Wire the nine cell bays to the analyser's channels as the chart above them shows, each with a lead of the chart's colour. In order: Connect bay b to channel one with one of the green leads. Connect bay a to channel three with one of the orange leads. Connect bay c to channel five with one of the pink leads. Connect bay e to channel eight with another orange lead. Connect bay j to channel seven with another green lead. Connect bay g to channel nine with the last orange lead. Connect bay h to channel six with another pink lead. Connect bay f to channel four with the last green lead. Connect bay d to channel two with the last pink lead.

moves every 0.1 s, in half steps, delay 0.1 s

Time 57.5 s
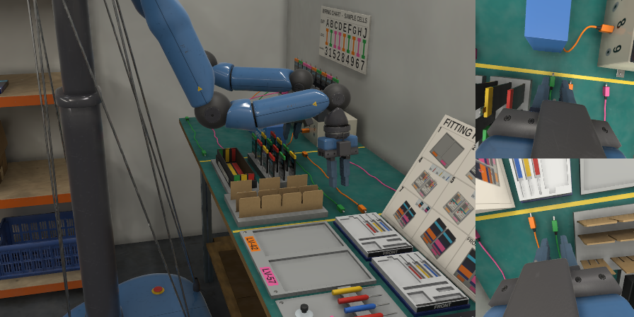C521 R567643568505598483403501475024e484593579 L544642670492590543598500519024e472580666

R500498493
hold
L500500500500500500500
L500500500
hold
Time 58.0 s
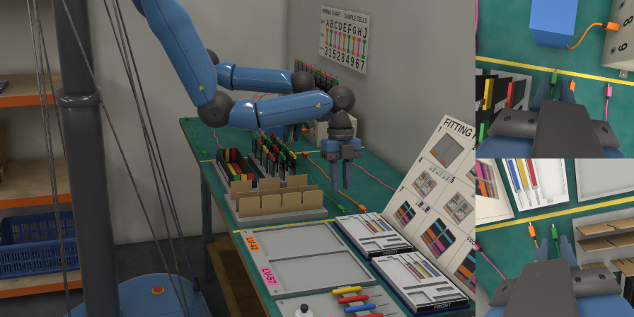C521 R567644565503598483402499478024e486592578 L543643668490590543597500522024e473579665

hold
hold
L501498502
L503498500
hold
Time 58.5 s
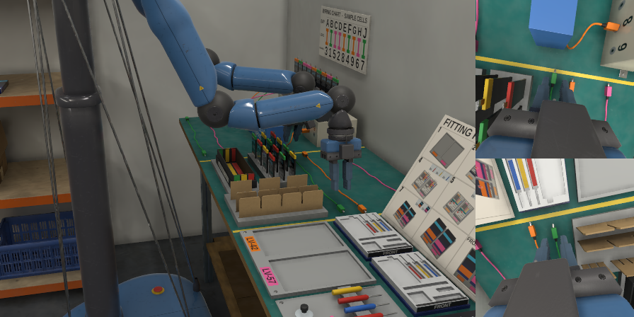C521 R567644565503598483402500478024e486592578 L544643668490590543597500522024e473579665

hold
R500502500 L498502501
R500512500 L498514501
R500526500 L500528503
R500546497 L498546504500498500500
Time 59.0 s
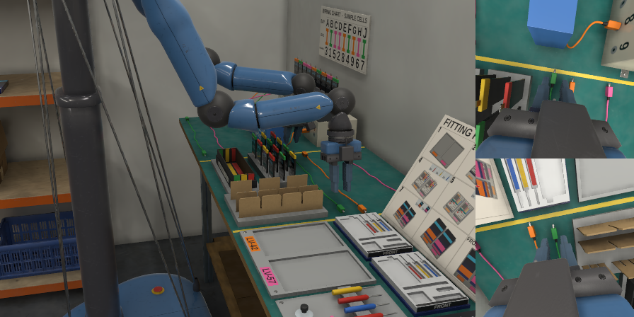C521 R567646565503598483402499478024e486592578 L544645668490590543598500522024e474578665

R500560497 L497558507
R502552499 L499548506
R502534499 L500532503
R500514500 L498516501
R497502500
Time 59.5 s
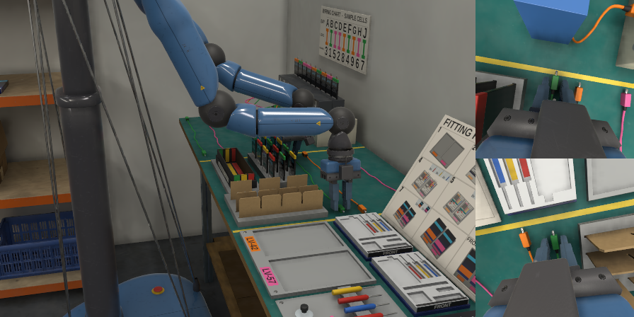C521 R568658564503598483402499478023e486592578 L543657669490590543597500523024e478575665

hold
R500500500499498498476 L500498500500500500476
hold
R500500500500500500500
hold
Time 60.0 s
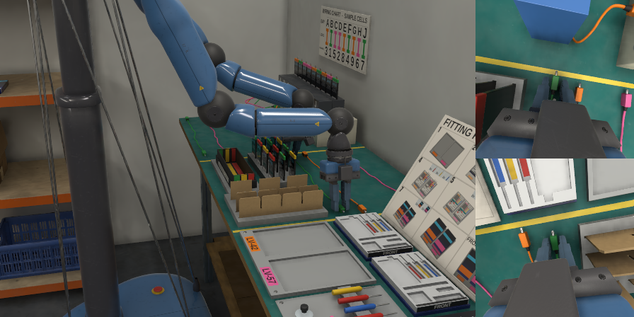C521 R568658565504598483403500477013e486592578 L543657669490590543597500523024e478574665

hold
hold
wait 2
R500488507500496500500 L504490499498504501500
R500476517502492499500 L509476499498510504500
R501460536502484499500 L512460506498518504500
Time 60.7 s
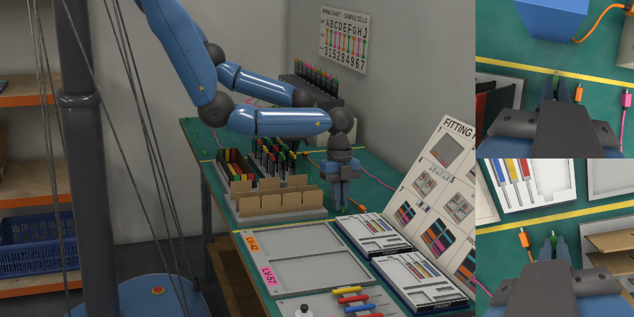C521 R568657565504598483403500476012e486592578 L544656669490590543598500522011e478575665

R504450558502476499500 L515450518500524503500
R512452580502470496500 L515448536500530503500
R517460593502468496500 L514450547498534501500
R521462598505468497500 L511454554500536500500
R523462599505468497500 L510454556502536499500
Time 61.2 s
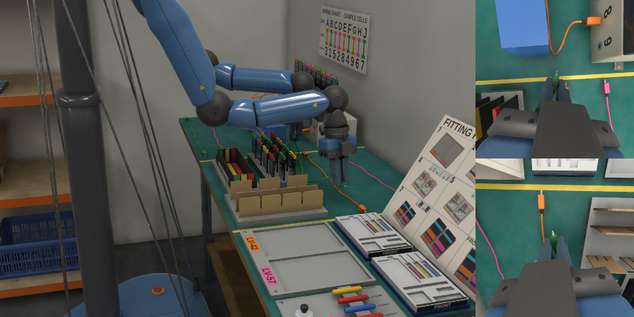C521 R570646582511598486411503454012e485593583 L548644676499591542600503497011e471581669

R523464599505468497500 L509454555499536498500
R521466598505468497500 L509454555499534498500
R519464599508468497500 L507456554500534500500
R517464601508468497500 L503458552500536500500
R514466603507466495500 L500460552500536500500
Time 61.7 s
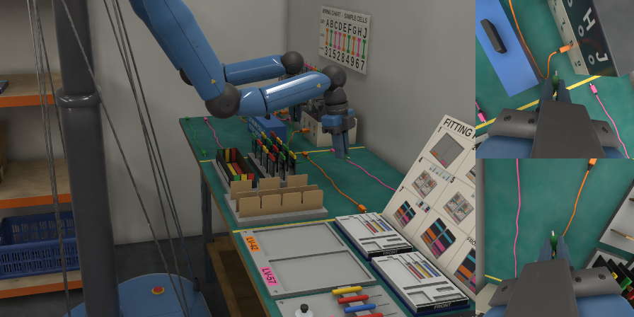C521 R576636610517598495429508430012e490589591 L551631691514591539593502464011e463587677

R510468604507466495500 L499460550500536500500
R504470603506466498500 L497460548500536500500
R498474604506464498500 L494462546499536498500
R491478605508464497500 L489464547499534498500
R481480604509466496500 L488466545500534500500
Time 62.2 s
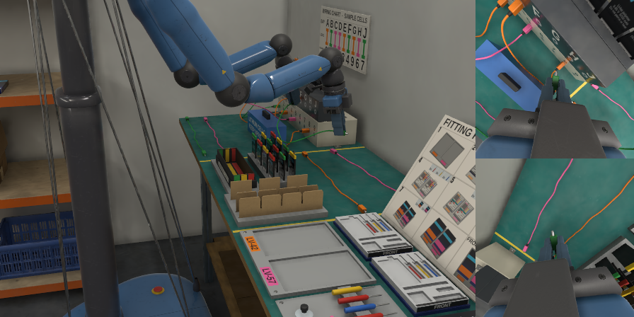C521 R579628639519598506456514411012e496584601 L550620705527591531575501434011e458590683

R472484603509466496500 L487470544500536500500
R464490601509466499500 L488474542500536500500
R456496597509466499500 L491492539502536499500
R449498595508466497500 L494518533502534499500
R445500593509468499500 L501550522500528497500
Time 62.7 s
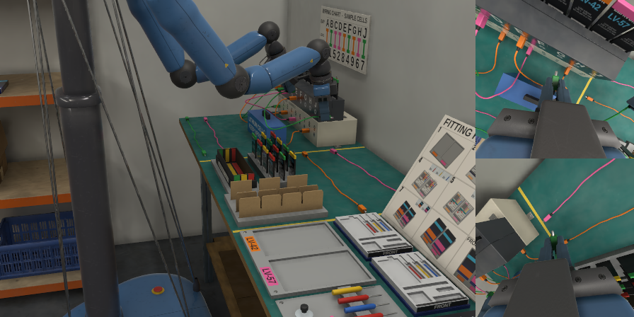C521 R570624667518596520488522403012e495581611 L547613717537591520548500412011e454592690

R448502593510468497500 L507574510500524497500
R456508587509470499500 L508580501500520497500
R470514575507474500500 L508574501500518497500
R488516552507480500500 L507556500500514497500
R502516530504488499500 L504536499500508497500
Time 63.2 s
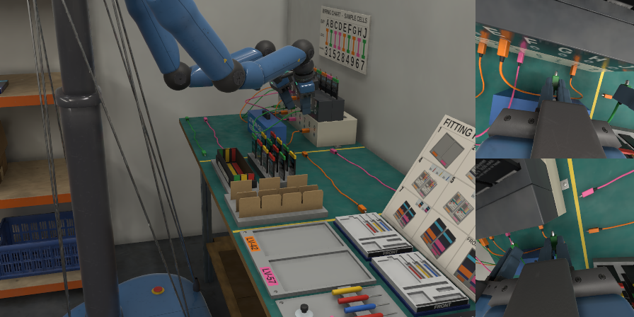C521 R558626692512594531517529406012e493578619 L548631720542590512527500404011e448594691

R505508511 L502516499
hold
R500498497
hold
hold
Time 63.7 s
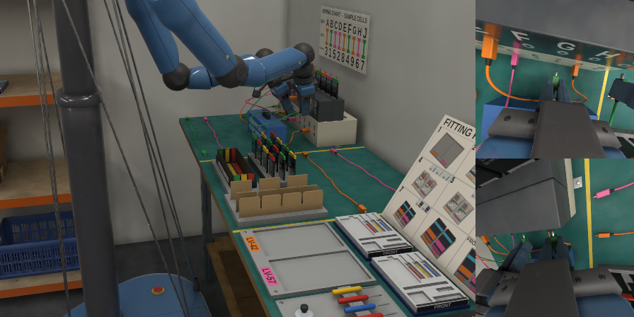C521 R558628696510594534522531407012e494576621 L549636720544589510523500403011e448594691

hold
hold
R500500500 L503512500
L508526501
R503498500 L514540502
R506498501498498501500 L518548504
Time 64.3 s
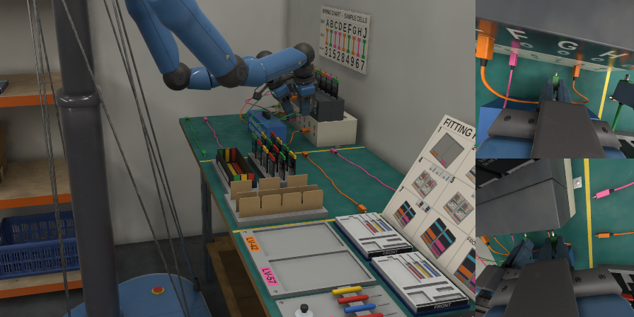C521 R558629696510594534522531407012e494576621 L550639720543590510523500403011e448594691

L512542504
R503500500 L507530503
R506500501 L508514501
R508498501 L514502502
R512498504 L517498503
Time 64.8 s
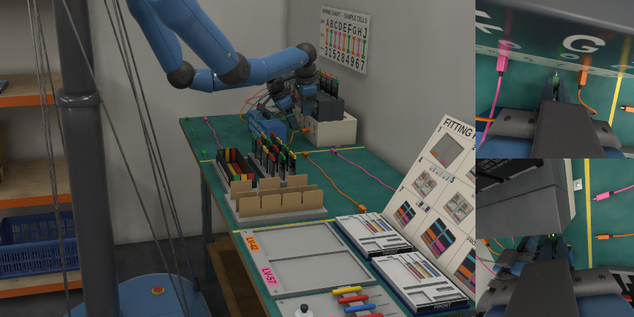C521 R560628696509594533522530407012e496574622 L554649721543589510523500403011e451592692

R518500504 L521498505
R521500505 L521500505
R523498505 L522500507
R525498507 L525500507
R526498506 L526500509
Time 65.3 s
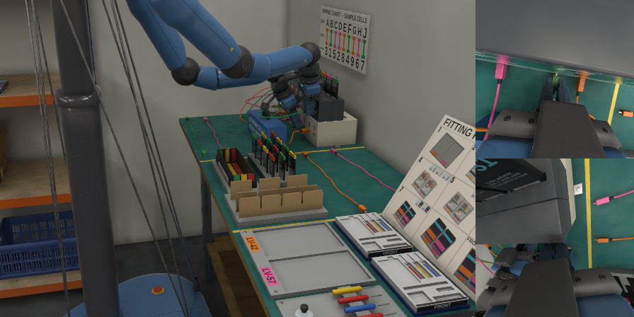C521 R562628697508594533522530407012e500570624 L557649722542590510523500403011e456590693

R525500507 L526500509
L517500507
R512498504502502496500 L513500505
R507498503 L508500504
R503498500 L501500502
